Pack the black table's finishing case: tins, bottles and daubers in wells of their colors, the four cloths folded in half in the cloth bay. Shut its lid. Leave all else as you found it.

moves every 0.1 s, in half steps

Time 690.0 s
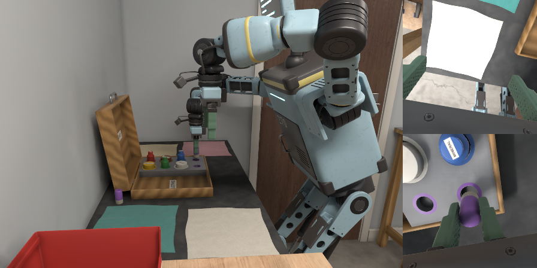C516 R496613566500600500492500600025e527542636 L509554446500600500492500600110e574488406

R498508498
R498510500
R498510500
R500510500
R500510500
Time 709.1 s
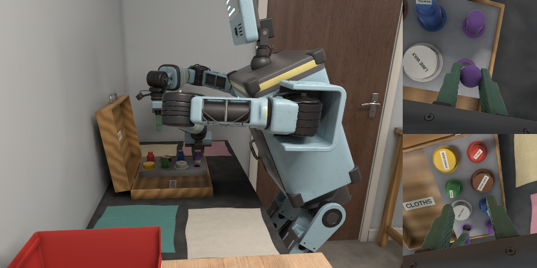C516 R456583555500600500491500600044e497529621 L497611548496588547600500508025e487540449

L500514502
L500504500e502494506
Le500492500
hold
hold
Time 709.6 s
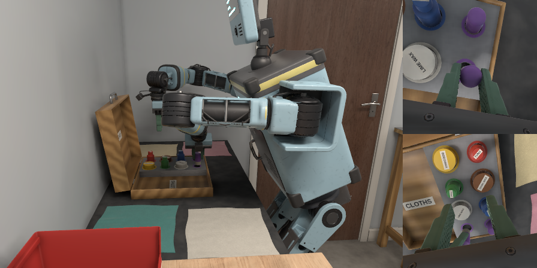C516 R456583555500600500491500600044e497530621 L497612548496588547600500508025e487540450

L496502502
L496508504
L496510504
L496508504
L498506502
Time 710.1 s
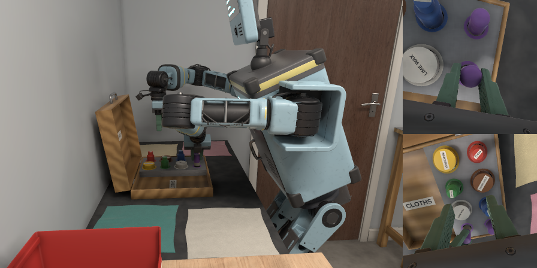C516 R456583555500600500491500600044e497529621 L496614549496588547600500508025e487541451

L500506500
L500508500
L500510500
L500510500
L500508500
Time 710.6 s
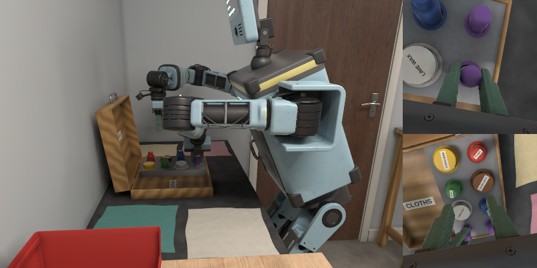C516 R456583555500600500491500600044e497529621 L496617549496588547600500508025e487543451

L500510500
L500510500
L500510500
L500510500
hold
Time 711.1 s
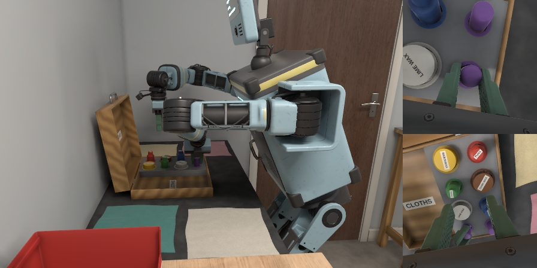C516 R456583555500600500491500600044e497529621 L496619549496588547600500508025e487544451

L500500500
hold
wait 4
L500500500500500500517
hold
hold
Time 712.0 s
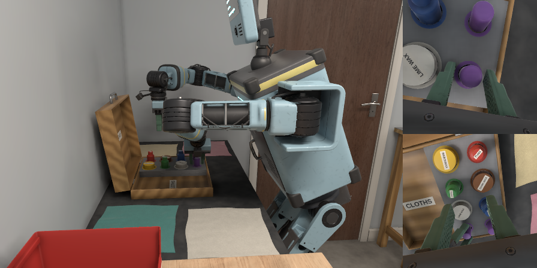C516 R456583555500600500491500600044e497529621 L496619549496588547600500508042e487544451

hold
hold
hold
L500488496
L500476492
L501464490
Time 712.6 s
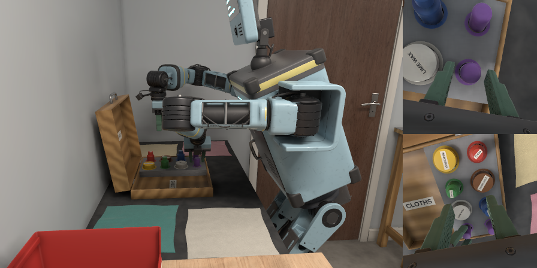C516 R456583555500600500491500600044e497529621 L496615548496588547600500508042e487543450

L501458486
L498454474
L494456462498500500500
L491464451496500500500
L487476443492500500500e502466458
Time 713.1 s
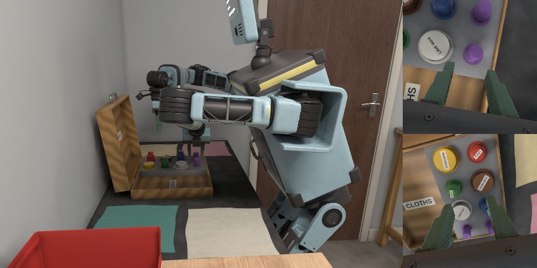C516 R456583555500600500491500600044e498529621 L495604538496589545600500508042e487535441

L486488439492500500500
R500500498 L486494439492500500500
R501502490500506500500 L486498437492500498500
R501504480500512500500 L484498437492500500500
R502506468500516500500 L486498437492500500500
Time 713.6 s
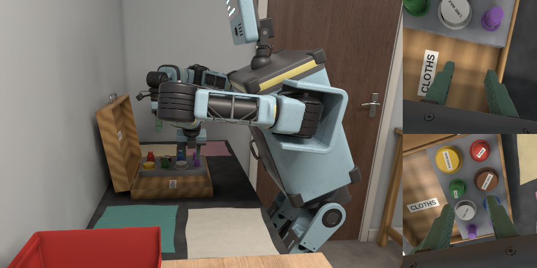C516 R456583552500600500497500600044e496529620 L491603521496592539600501508042e488531427

R500508460500520500500 L486498437492500500500e511488451
R501510452500526500500 L486498437492502500500e513486453
R501512448500528500500 L486498437492502500500e515486453
R501510446500528500500 L486498437492500500500e517488453
R503510446500528500500 L484498437492500500500e517494455
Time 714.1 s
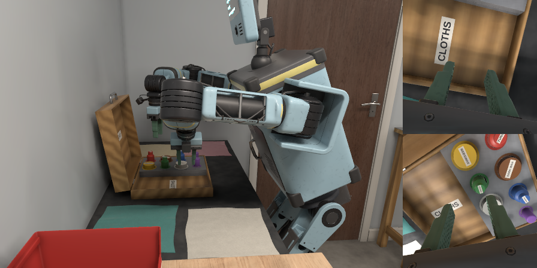C516 R457586540500600500519500598044e490529610 L488602505497594533600501507042e492527414

R503512446500528500500 L486498437492500500500e519492451
R503512446500528500500 L486498437494500500500e521494453
R501508446500530502500 L484494439494500500500
R503514446500530500500 L486500437492500498503
R501510446498528500500 L484496439492500500500
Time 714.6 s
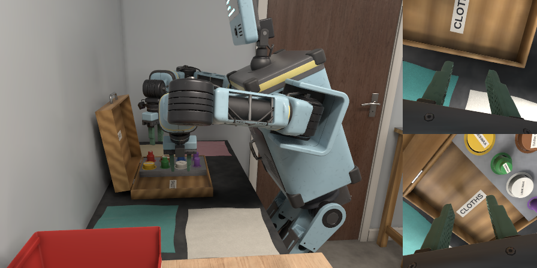C516 R458589525500600500545500589044e483529598 L484601488498596527600500507045e498526401

R501510446500528500500 L484498437492500500500
R501510448500528500500e485496453 L482498439492500500500e524490463
R503510448500528500500 L478498439492500500500
R501510448500528502500 L475500440492502500500
R501512448500528502500 L473502442492502500500
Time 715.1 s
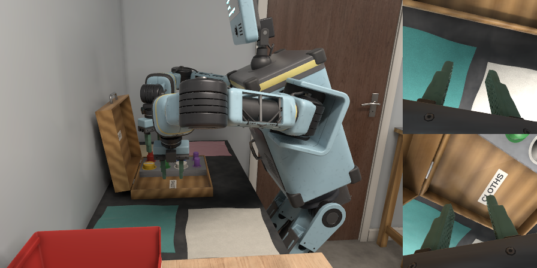C516 R458592509500600501569500572044e479530585 L478601469499598519600500506045e504525391

R499510448498528500500 L469500444492500500500
R499512448498528500500 L469500444492500500500
R497514444500530500500 L467502444494502500500
R495514442500530500500 L465502444494502500500e515498483
R494512440500528500500 L465502444492502502500e511498489
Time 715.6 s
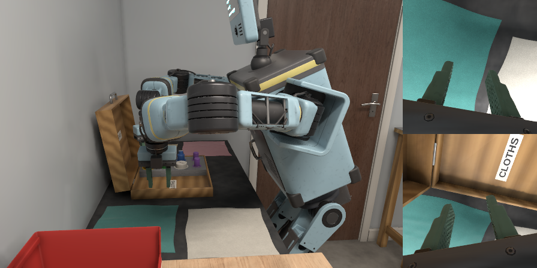C516 R458595495500600500585499553044e476532571 L470601456499599514600500505045e509526385

R493512442500528502500e499502442 L467502444492500502500e511498491
R495514444500528502500 L467502446492500500500
R493512444500528502500 L465500446492502500500
R493518446500528500500 L467506444492502500500
R491512445498528500500 L467502444492500500500
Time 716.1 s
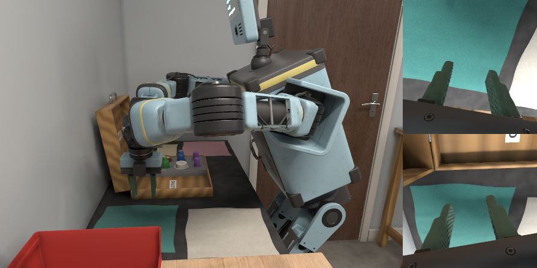C516 R456599478500600500597500526044e477534554 L460602439500600506600500504045e511526383

R495512452498528500500 L467506444490500499500
R494516458500528500500 L469512446490502499500
R492524461500524502500 L473526454492502502500e496510502
R490532463500520502500 L478538463e496510502
R490544471500512500500 L485542477
